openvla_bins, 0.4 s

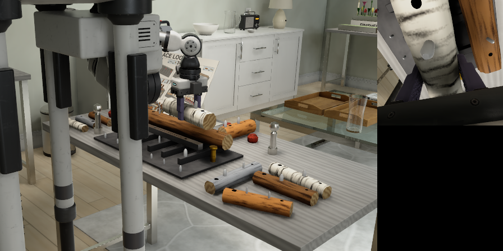R 0 -34 1486, -2 95 30, 81 -16 57, 51. Base. Camera 565, 2 -95 -30

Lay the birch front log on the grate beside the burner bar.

116 141 130 128 128 128 94 128 128 128
